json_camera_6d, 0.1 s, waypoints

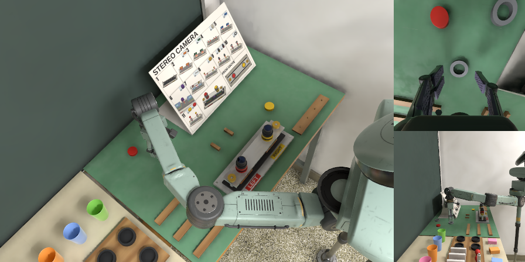R -128 54 1334, 12 53 84, 43 -79 44, 68. Base. Camera 2007, -11 -53 -84
{"arm": {"position": [-0.128, 0.054, 1.334], "rotation": [-0.897, -0.304, 0.321, 0.426, -0.791, 0.439], "gripper": 0.068}, "base": [0.000, 0.000, 0.000]}

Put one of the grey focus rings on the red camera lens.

{"arm": {"position": [-0.127, 0.055, 1.335], "rotation": [-0.897, -0.308, 0.318, 0.427, -0.790, 0.439], "gripper": 0.068}, "base": [0.000, 0.000, 0.000]}
